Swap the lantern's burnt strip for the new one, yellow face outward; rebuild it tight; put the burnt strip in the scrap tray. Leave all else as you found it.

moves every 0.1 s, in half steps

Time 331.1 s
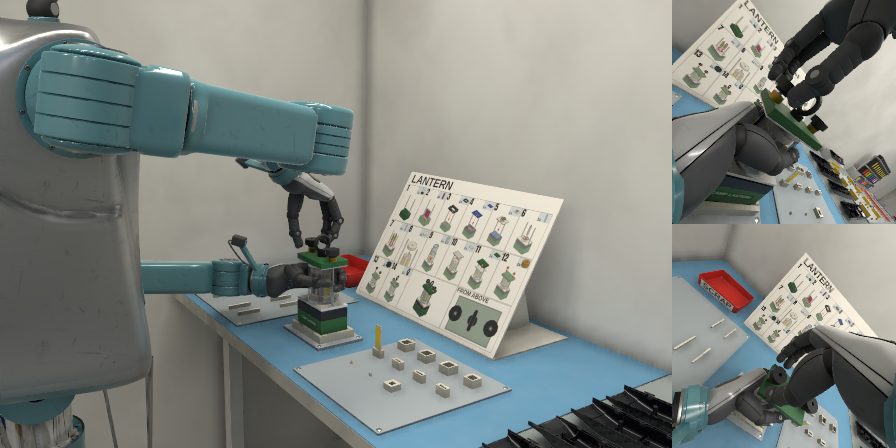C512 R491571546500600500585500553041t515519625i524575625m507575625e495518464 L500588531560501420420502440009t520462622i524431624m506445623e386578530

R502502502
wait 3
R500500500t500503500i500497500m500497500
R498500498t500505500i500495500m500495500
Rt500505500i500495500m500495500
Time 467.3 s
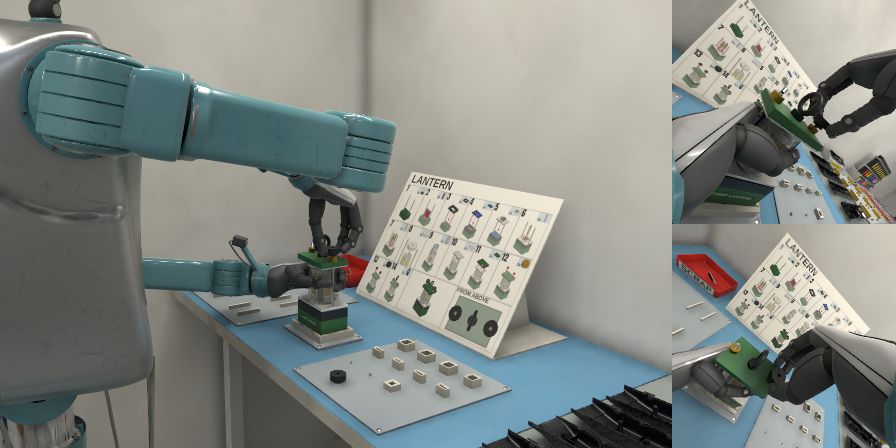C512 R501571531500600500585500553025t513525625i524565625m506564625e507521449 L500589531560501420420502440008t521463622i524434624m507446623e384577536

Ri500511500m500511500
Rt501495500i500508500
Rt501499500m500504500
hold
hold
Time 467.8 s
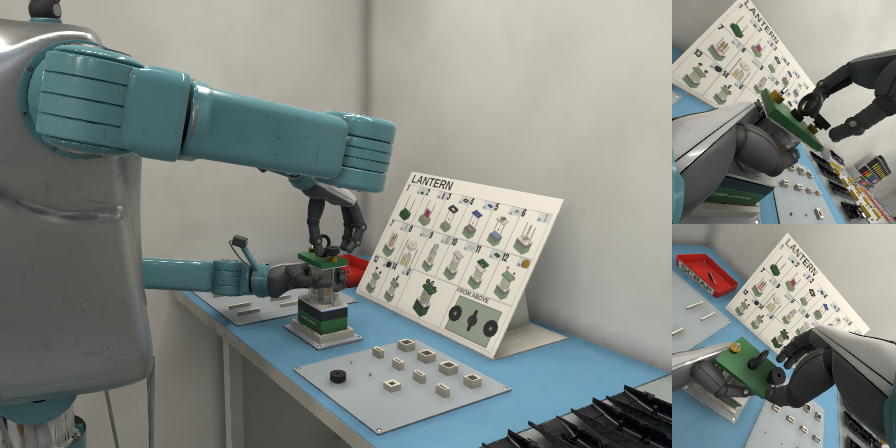C512 R501571531500600500585500553041t515518625i524574626m506574625e507521449 L500589531560501420420502440008t521463622i524434624m507446623e384577536

R502502500
R500506500
hold
hold
hold
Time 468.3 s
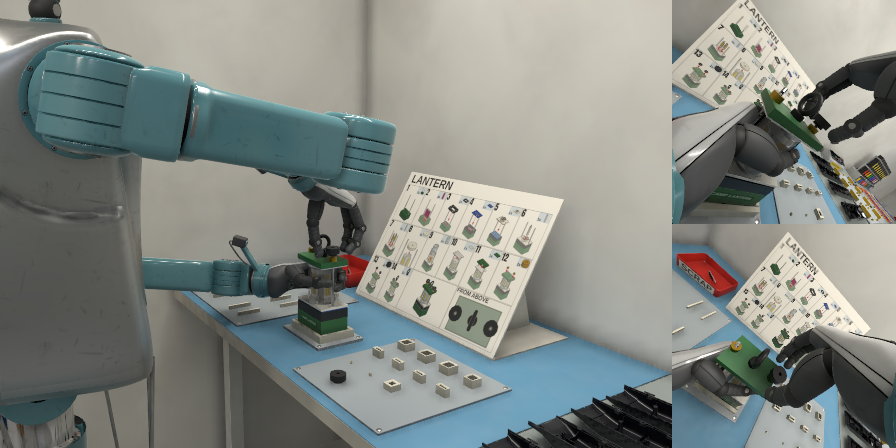C512 R500571530500600500585500553041t515518625i524575626m506575625e507521449 L500589531560501420420502440008t521463622i524434624m507446623e384577536

R513504510
R523506520
R521506530
R517504535
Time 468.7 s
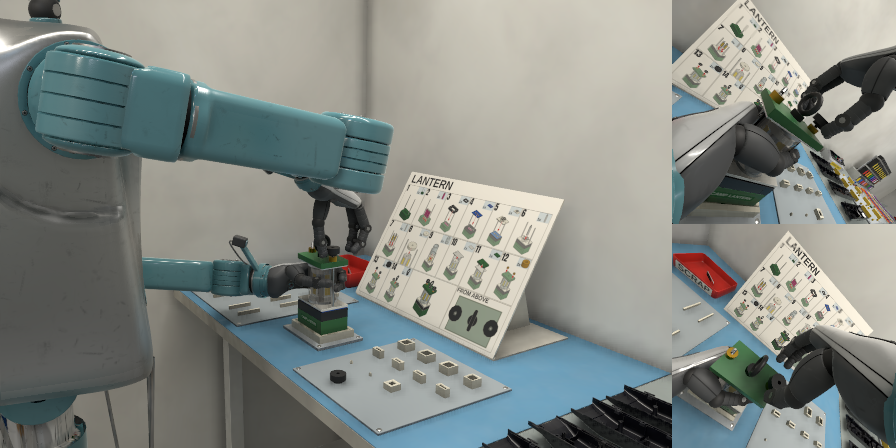C512 R503572533500600500585500553046t514514625i524575626m506575625e506521451 L500589531560501420420502440008t521463622i524434624m507446623e384577536

R523502532t502506499
R537502524t502510499
R548502502t499511499
R548502481t496510499
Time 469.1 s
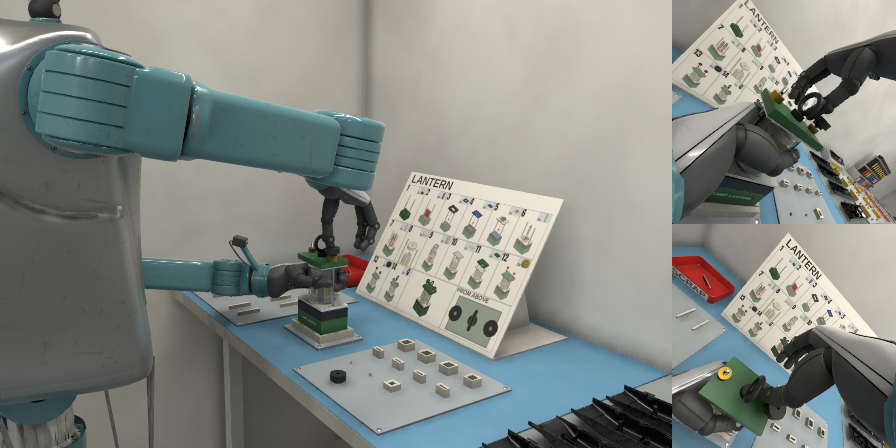C512 R507572538500600500585500553044t519516624i524575626m506575625e504521453 L500589531560500420420502440008t521463622i524434624m507446623e385577536

R529504462t494506499
R499504457t495501500e522498463
R476502472t499497501
R465502490t500496501
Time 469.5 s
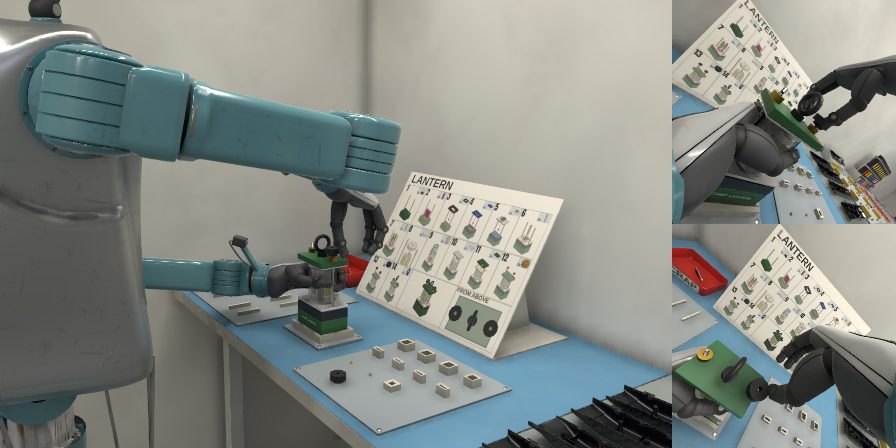C512 R510572531500600501585499553037t514523624i524575626m506575625e508521446 L500589531560501420420502440008t521463622i524434624m507446623e384577536

R465502506t501496501
R470502519t503496500
R482502534t505496500
R497502542t508499500
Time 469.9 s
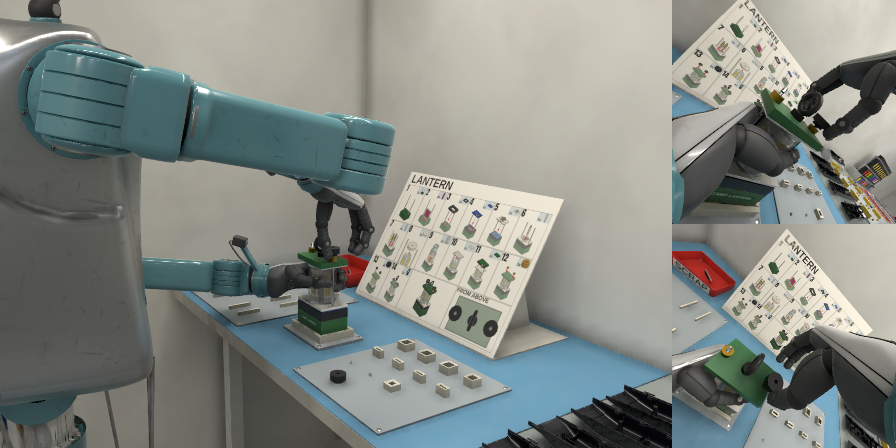C512 R504572533500600500585500553046t509514624i524575626m506575625e506521450 L500589531560501420420502440008t521463622i524434624m507446623e384577536

R518500537t509504500
R536500526t507509500
R548500504t503511500
R547502483t499511500
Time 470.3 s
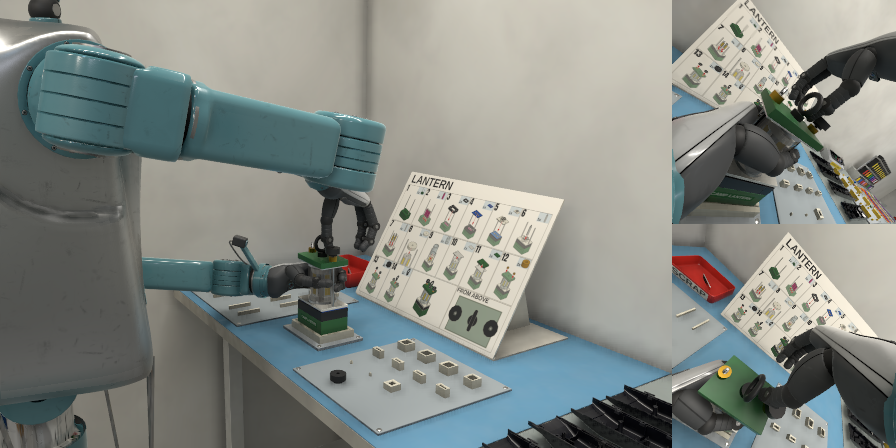C512 R508572538500600500585500553045t523515624i524575626m506575625e504521453 L500589531560501420420502440008t521463622i524434624m507446623e385577536

R530502464t495508499
R503504458t492503500e522498463
R476504472t493500500e514496478
R463504490t495497500
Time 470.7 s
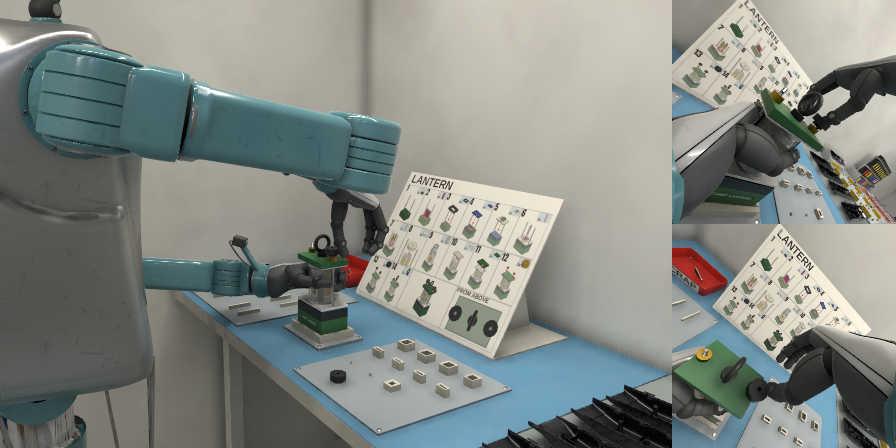C512 R510572531500600501585499553035t516525624i524575626m506575625e508521446 L500589531560501420420502440008t521463622i524434624m507446623e384577536

R463502506t498495500
R468502519t501493501
R482500534t505493501
R499500542t508496501
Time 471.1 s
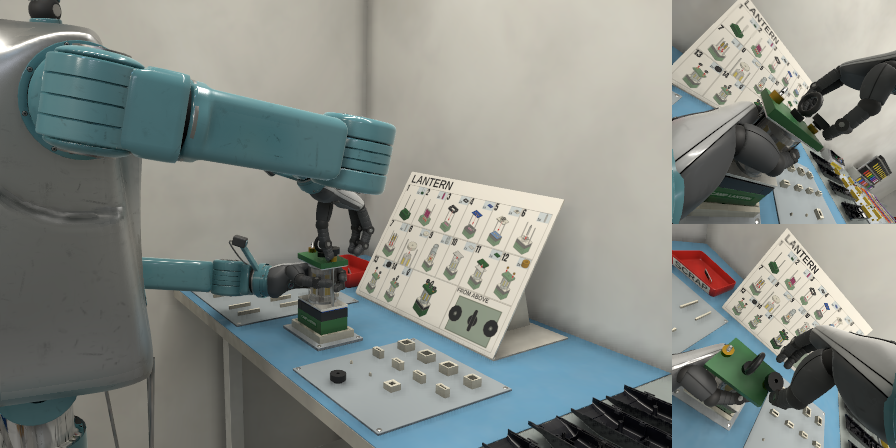C512 R504572532500600500585500553042t507518624i524575626m506575625e506521450 L500589531560501420420502440008t521463622i524434624m507446622e384577537

R520500540t511502501
R536500528t510508500
R548500506t505512500
R549502484t499512499
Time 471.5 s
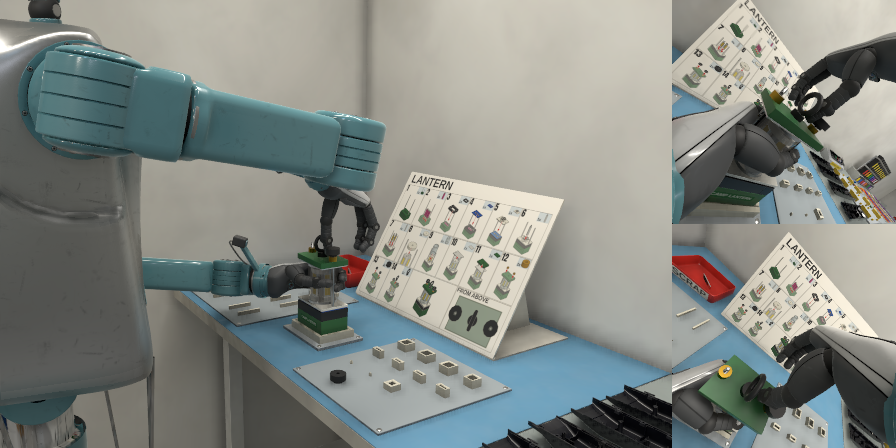C512 R508572538500600500585500553046t523514625i524575626m506575625e505521453 L500589531560500420420502440008t521463622i524434624m507446623e384577537

R530502464t495510499
R503504456t492504499
R479504470t492499500
R463504488t494495501e500498498
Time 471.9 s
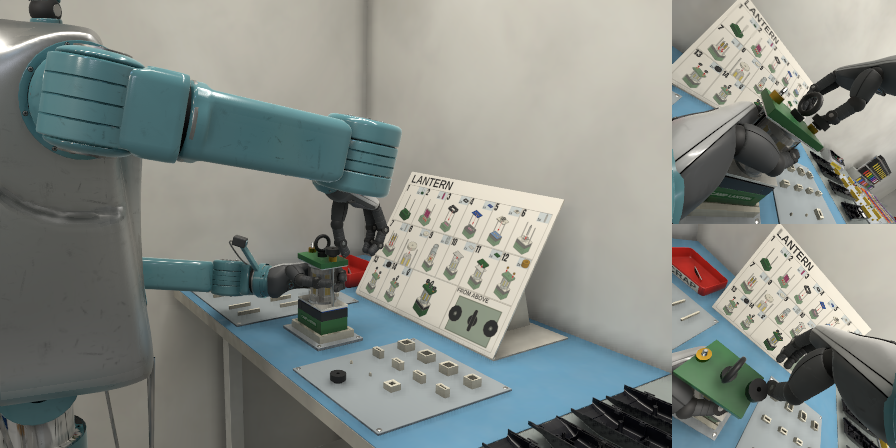C512 R510572531500600500585500552034t517526623i524575626m506575625e508522446 L500589531560501420420502440008t521463622i524434624m507446622e384577537

R464502508t496494501
R469502517t499493501
R472500512t503493501
R476496500t507496501
